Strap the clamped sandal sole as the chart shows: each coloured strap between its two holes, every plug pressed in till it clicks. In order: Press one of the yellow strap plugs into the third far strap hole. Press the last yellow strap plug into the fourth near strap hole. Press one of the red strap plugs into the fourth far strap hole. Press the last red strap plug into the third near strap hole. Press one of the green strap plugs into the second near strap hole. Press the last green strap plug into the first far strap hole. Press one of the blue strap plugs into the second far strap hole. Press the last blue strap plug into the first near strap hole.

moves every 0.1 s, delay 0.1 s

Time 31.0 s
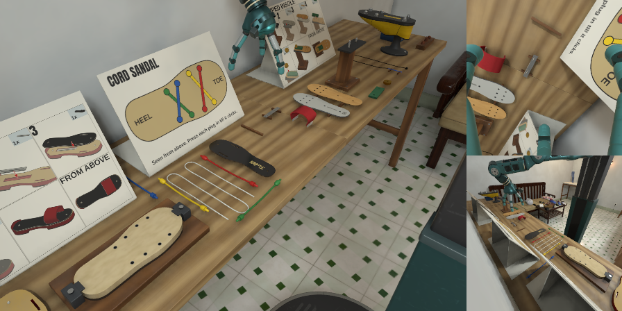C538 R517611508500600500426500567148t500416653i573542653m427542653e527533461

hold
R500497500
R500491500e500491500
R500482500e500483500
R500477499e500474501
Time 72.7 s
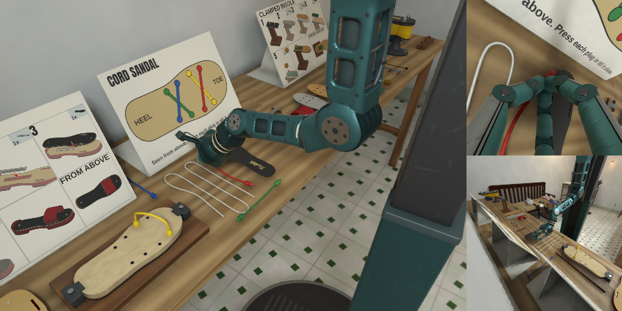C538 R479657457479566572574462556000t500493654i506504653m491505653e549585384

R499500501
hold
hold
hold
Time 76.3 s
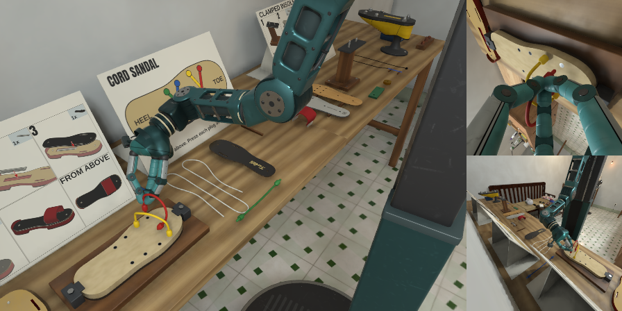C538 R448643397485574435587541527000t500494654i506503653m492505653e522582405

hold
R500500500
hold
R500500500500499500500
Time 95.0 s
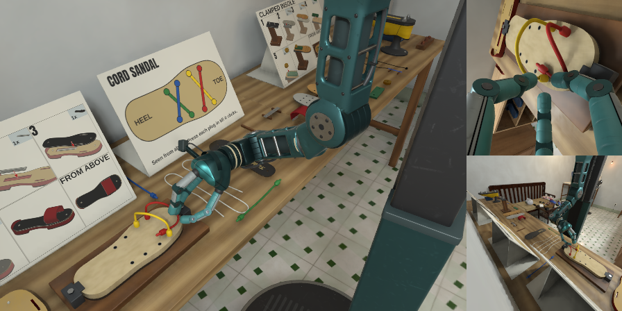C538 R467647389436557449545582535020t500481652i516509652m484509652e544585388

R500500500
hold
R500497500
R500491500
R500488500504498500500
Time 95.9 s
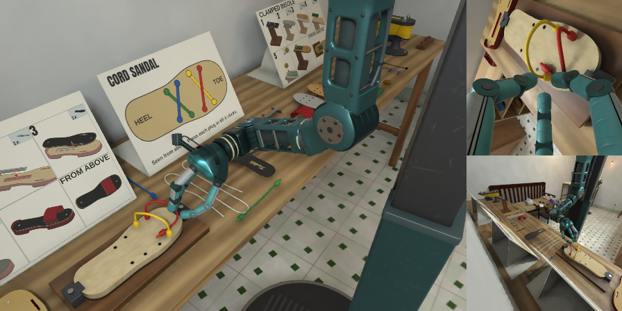C538 R467643389442566452541574553020t500481652i516509652m484509652e547585385

R498496499519484497500
R498496498518483496500
R498496499517482496500
R498497499516481496500
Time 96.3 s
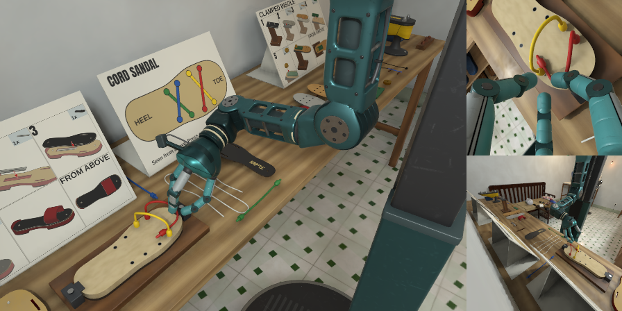C538 R467641389456581462528553580020t500481652i516509652m484509652e547585387

R498498498516481495500
R498499498515481495500
R498501498514480494500
R498502498513479493500
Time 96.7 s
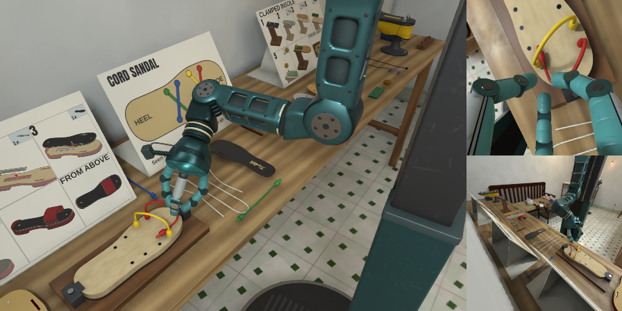C538 R467641389473593474501527596020t500481652i516509652m484509652e540585392

R498502498512479492500
R498502499510481492500
R498502499507485494500
R499502499504490496500
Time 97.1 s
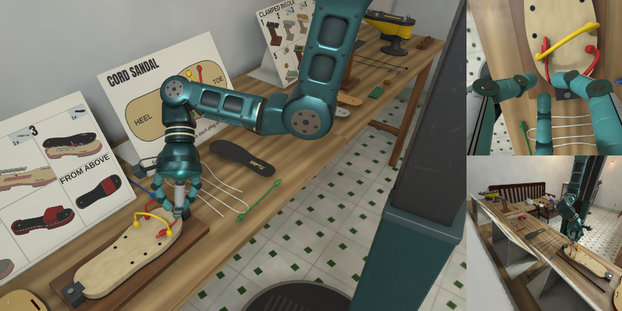C538 R466642389490598486474511596020t500481652i516509652m484509652e530585395

R500501499502496498500
R500500500
hold
hold
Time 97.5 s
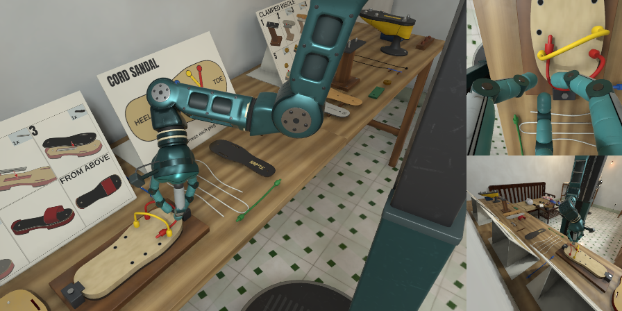C538 R466643388493599488469509595020t500481652i516509652m484509652e528584395

R500505500501501501500
R500510499502502502500
R500512498503503502500
R500513498
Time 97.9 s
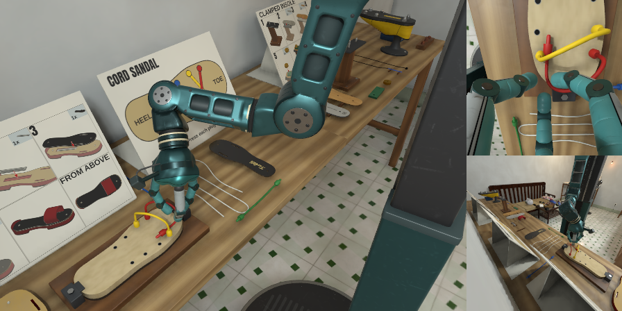C538 R466645388492599490470508595020t500481652i516509652m484509652e529584395

R500512499501501501500
R499509500t500501500i498499500m502499500
R500506500t500504500i496498500m504498500
hold
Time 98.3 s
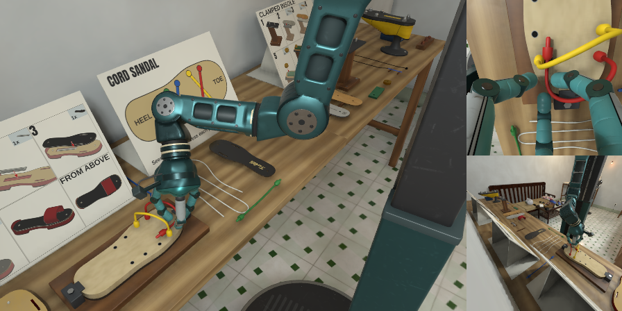C538 R466650388490599492472505596020t500482652i516509652m484509652e530585395

R500501500t500504500i496498500m504498500
Rt500504500i496498500m504498500
Ri496498500m504498500
Rt500504501i495497500m504498500
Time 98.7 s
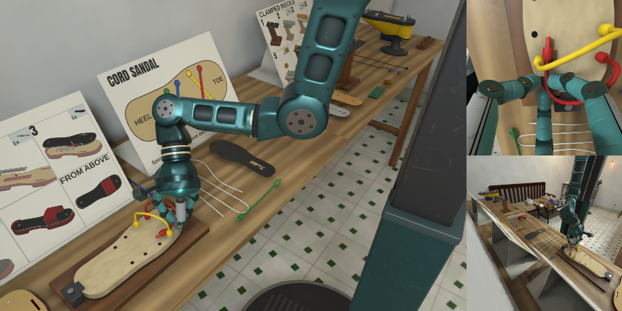C538 R466651388490599492472505596009t500487652i511506653m489506652e530585395

Rt500504501i495497500m505497500
Rt500504500i494497499
Rt500506500i493496499m506496499
Rt500506499i492496498m507496498
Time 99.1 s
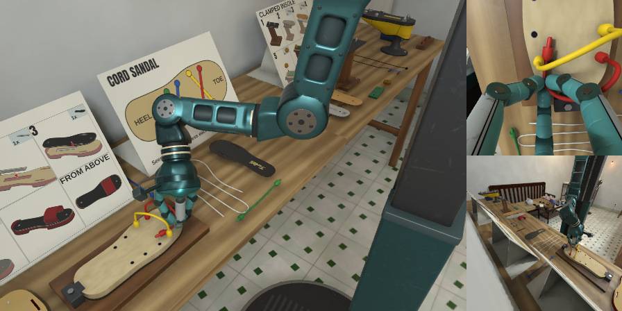C538 R466651388490599492472505596003t500492653i509505654m491505654e530585395

Rt500506500i496498498m504498498
Rt500503499i493496497m506497497
Rt500507496i487493493m512493493
Rt500511493i482489489m517490490
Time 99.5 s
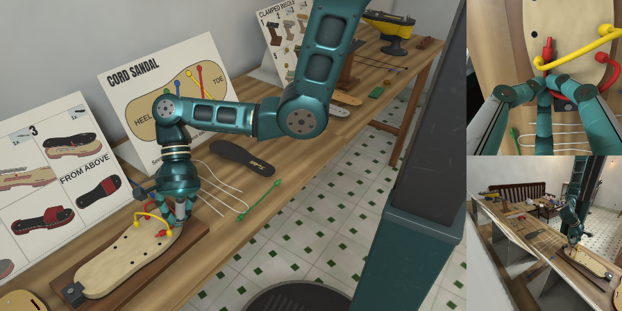C538 R466651388490599492472505596001t500494654i509505655m491505655e530585395

Rt500513492i479488487m520489488
hold
hold
R503497503502498501500
R506494506503495504500
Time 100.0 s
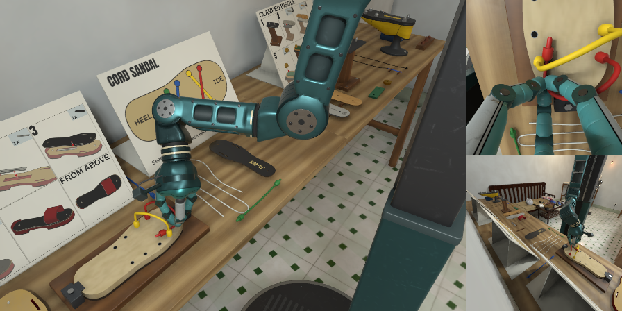C538 R466650388490599493471504596000t500495653i507504655m492505654e531585394

R510492508506491507500
R512490509509487509500
R510486506511485511500
R507483501512484511500
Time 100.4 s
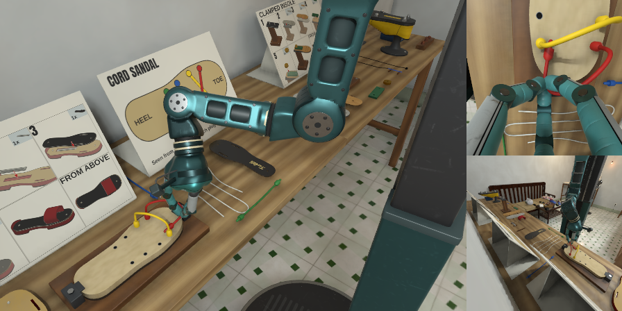C538 R470645392477597502455488588000t500495653i507504655m492505654e540585392

R502482496513485510500
R499483493512486509500
R498487493509490506500
R498491495505495504500
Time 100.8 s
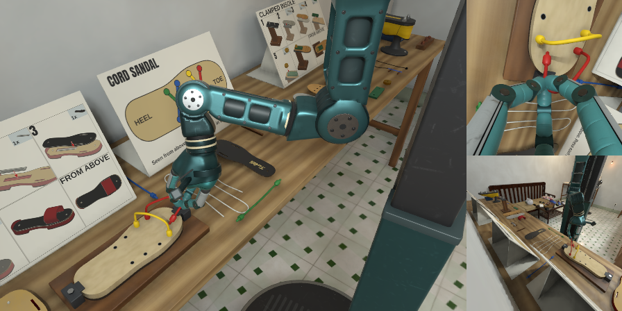C538 R470638390463592512441467574000t500495653i507504655m492505654e547585392

R498495497502498502500
hold
hold
hold
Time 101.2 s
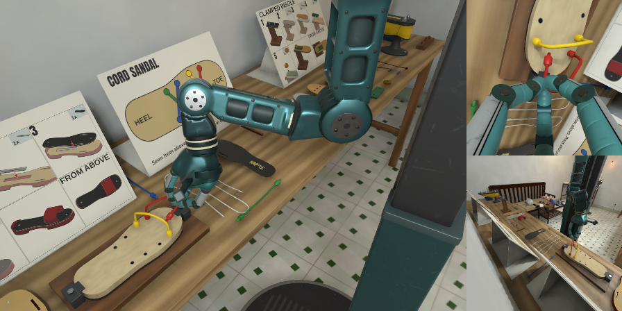C538 R470637389461591513441465572000t500495653i507504655m492505654e547585392

hold
hold
R500500496497505496500
R499500491495510493500
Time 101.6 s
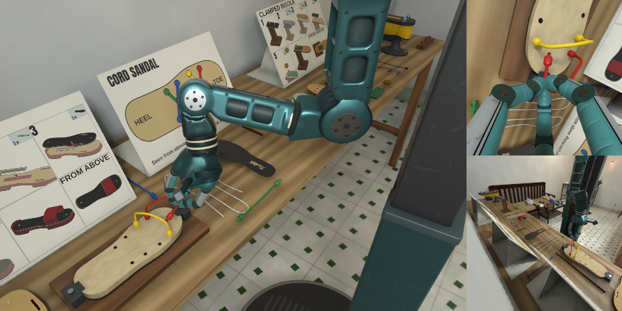C538 R470637389464592512442467575000t500495653i507504655m492505654e546585392

R497500488493515490500
R496501488492519488500
R495500489492520487500
R495500490494520485500
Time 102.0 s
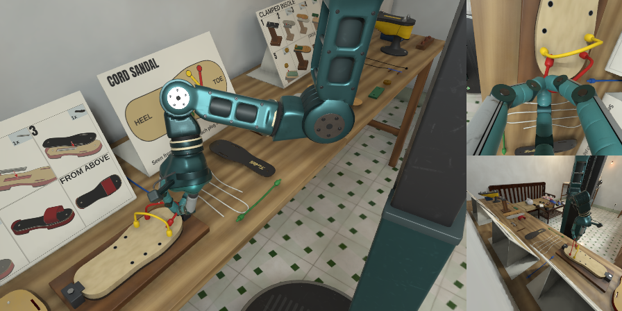C538 R469637383483598509460485590000t500495653i507504655m492505654e537585392

R494499491496519484500
R492499492497518483500
R491500493499517481500
R490500494501516480500
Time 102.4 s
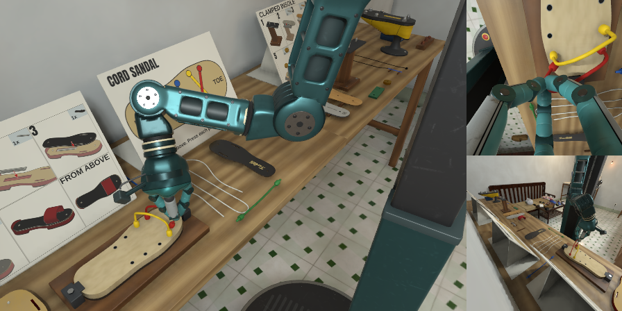C538 R467637380508599506482495598000t500495653i507504655m492505654e527584392

R489500494502515480500
R487500494503513482500
R485498494502508489500
R484497494501503496500
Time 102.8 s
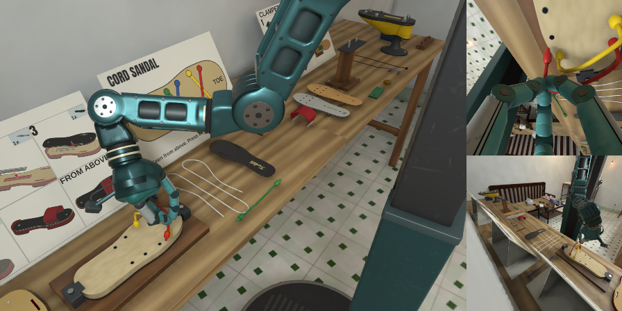C538 R462637377537593505501494600000t500495653i507504655m492505654e509579392

R487498495
R490499496
hold
hold
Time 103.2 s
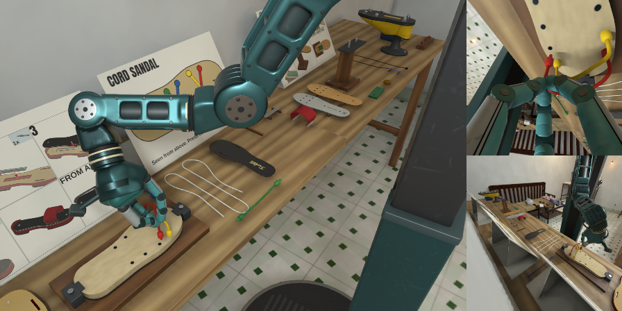C538 R457636375538592505502493600000t500495653i507504655m492505654e501576391

R500500500
hold
hold
hold
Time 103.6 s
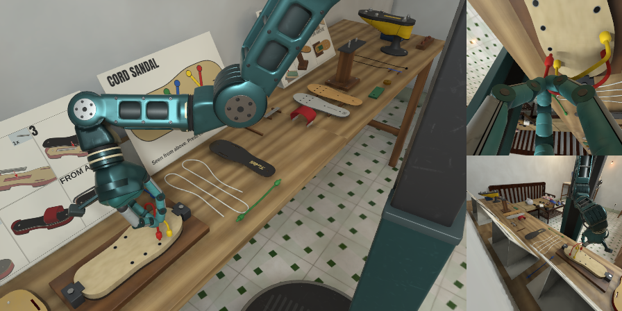C538 R457636375538592505502493600000t500495653i507504655m492505654e501576391

R499502499
R499503497
R499503498
R500504499
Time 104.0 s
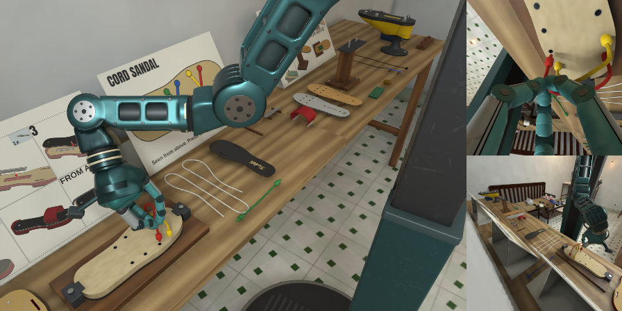C538 R457637374538592505502493600000t500495653i507504655m492505654e500575391

R500504500
R500504500
R500504500
R500504500
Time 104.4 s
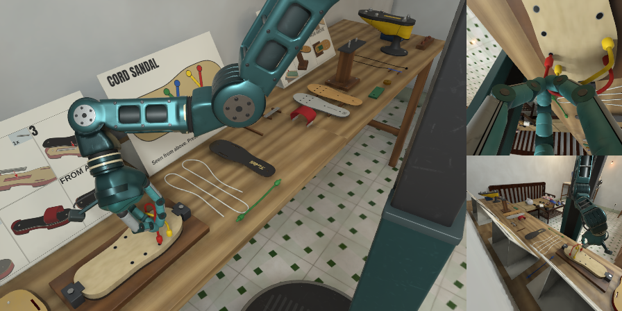C538 R457639374538592505502493600000t500495653i507504655m492505654e500575391

hold
R500502500
hold
hold
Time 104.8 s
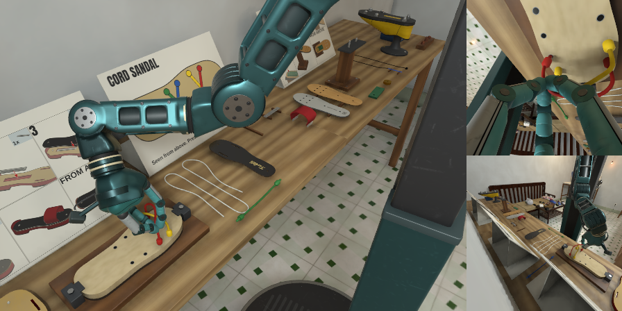C538 R457640374538592505502493600000t500495653i507504655m492505654e500575391

hold
Rt500510494i483490488m517490489
Rt500502497i492495493m508495494
Rt500493499i502501497m498501497
Rt500490500i506503498m495503498
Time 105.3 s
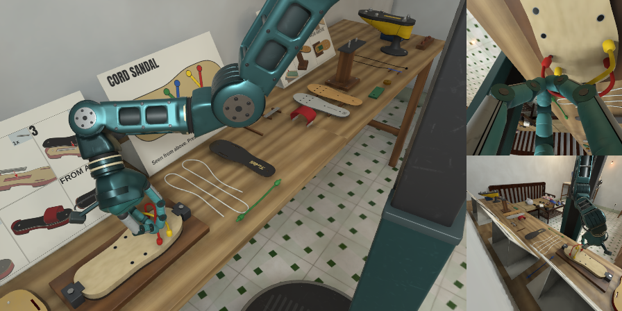C538 R457640374538592505502493600000t500495652i507504654m492505654e500575391

Rt500489502i506504499m495503499
Rt500494501i505503499m496502499
Rt500499500i502501500m498501500
hold
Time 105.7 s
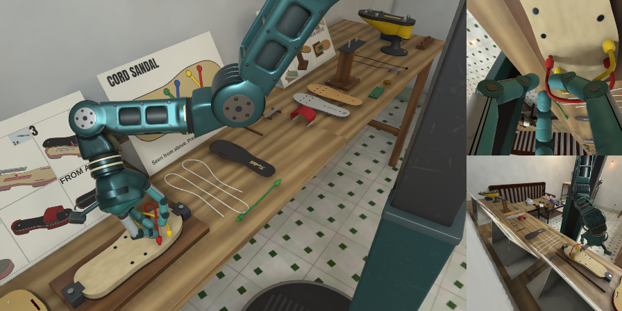C538 R457640374538592505502493600015t500485652i514508652m486508652e500575391

Rm501500501
hold
R500502501499500504500
R502505501498500511500
R504507501497499517500
R504507501497498521500
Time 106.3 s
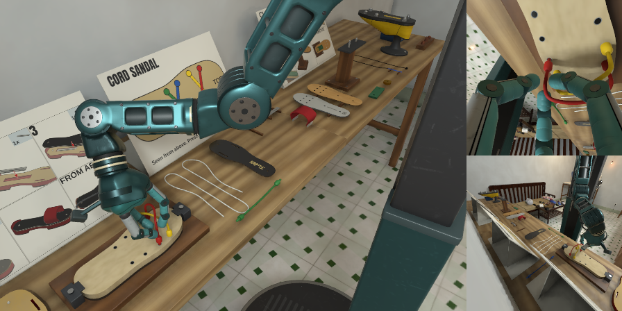C538 R457641374531595504502495600014t500485652i513508652m487508653e505578391

R504507501497498520500
R503508500498499515500
R501508500499499509500
R500508500
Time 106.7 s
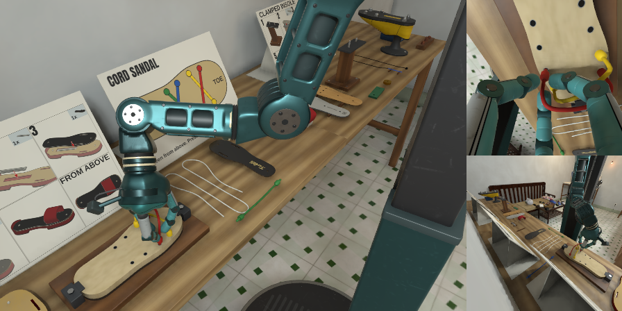C538 R458645375504600500501500600014t500485652i513508652m487508653e521583392

R500506500500500501500
hold
hold
hold
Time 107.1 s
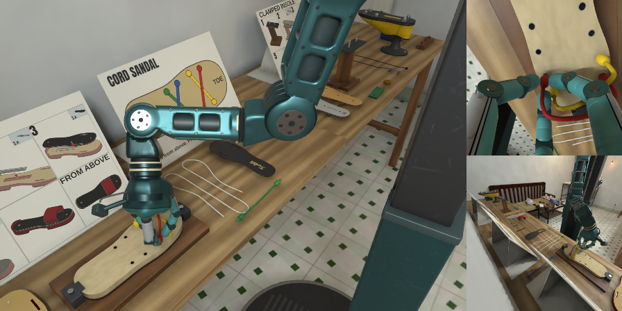C538 R457647375500600500500500600014t500485652i513508652m487508653e523584392

R501500501t500504500i496498500m505497499
R502500502
Rt500504500i496498500m505497500
Rt500504500i496498500m504498500
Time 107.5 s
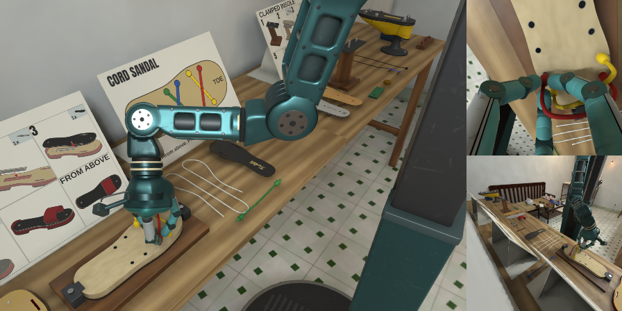C538 R458647375500600500500500600008t500488652i511506652m490506652e524584392

Rt500505500i496498500m504498500
Rt500505500i496498500m505497500
Rt500506499i496497500m506497499
R500501500t500502499i495497500m502499499
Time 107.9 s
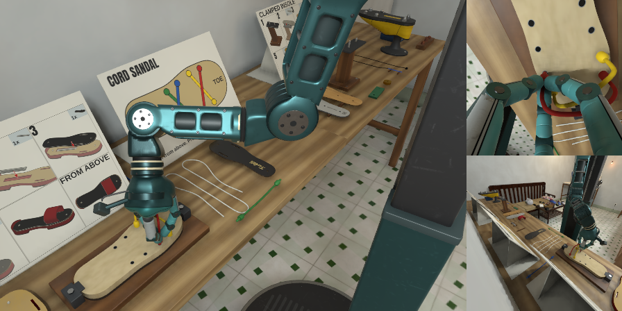C538 R458647375500600500500500600003t500490654i508504653m491505654e524584392

R499502500i494497499
R499503501t500505497i497498498m505497497
R499505501t500510496i492496495m511494495
R500507500t500514494i488493492m516491491
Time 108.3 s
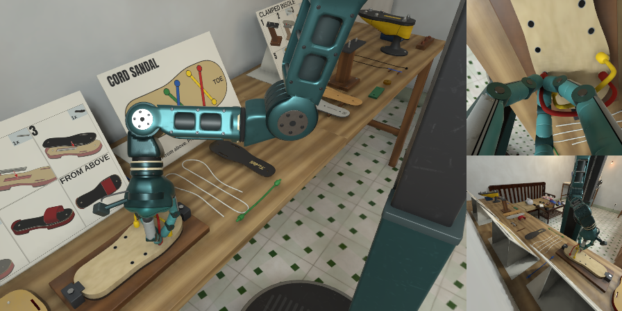C538 R458647375500600500500500600002t500489654i506503653m491505654e523584392

R500509500t500513494
R500511500t500510496i491495495m511494494
R501513500
R501513500
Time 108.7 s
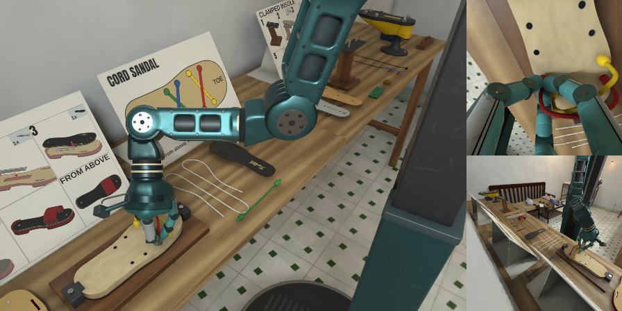C538 R457649375500600500500500600001t500490654i506503653m493504654e523583392

R501511500
hold
R502510500
hold
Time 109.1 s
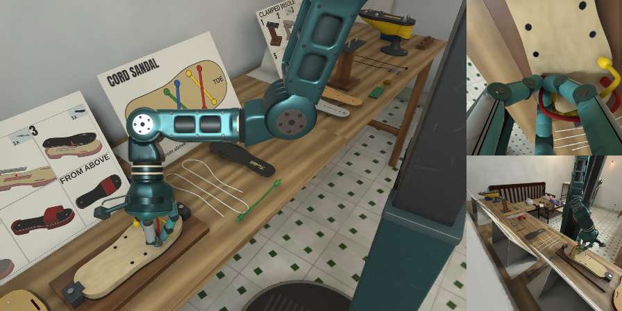C538 R457650375499600500500500600001t500490654i506503653m492504654e522583392

R502509500
R502502500
R501496500
R501496500
Rt500510495
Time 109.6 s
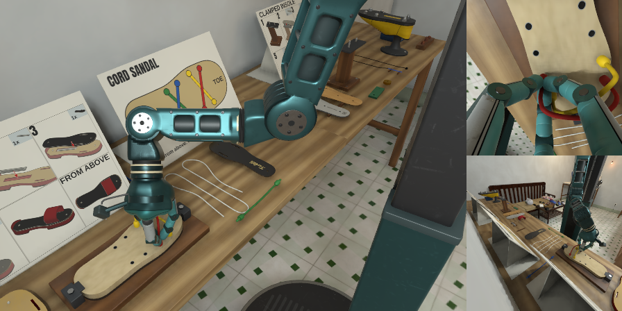C538 R457649375500600500500500600001t500489654i506503653m492504654e523584392

R501498500t500506496i495497496m506496495
Rt500498497i503502498m498501497
Rt500493498i509505499m493504498
Rt500493499i510506500m492505499
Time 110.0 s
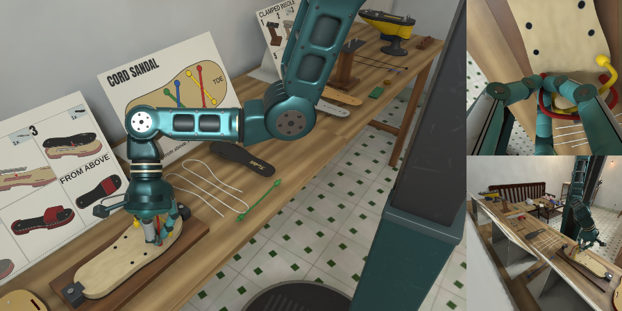C538 R457649375500600500500500600004t500488653i507504652m491505653e523583392

Rt500494500
hold
Ri501501500m499500500
hold
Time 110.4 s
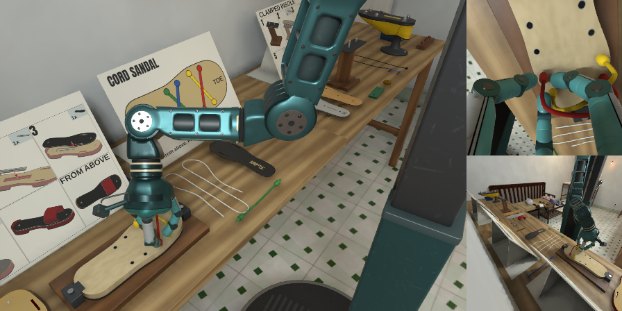C538 R457648375500600500500500600021t500481652i516509652m484509652e523583392

hold
Rt500501500
R501499500
hold
R502498500
R502495500
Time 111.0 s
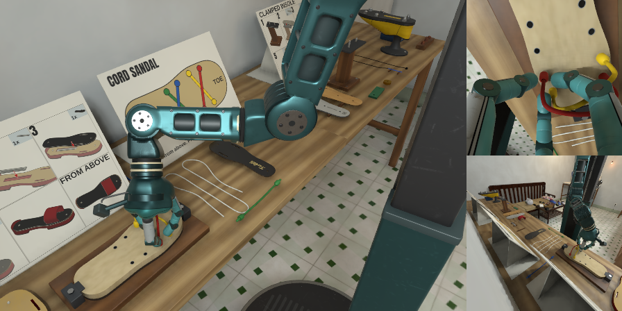C538 R458648375500600500500500600020t500482652i516509652m484509652e523584392

R501488500
R501480501501499500500
R503470503503493504500
R506465505505486509500
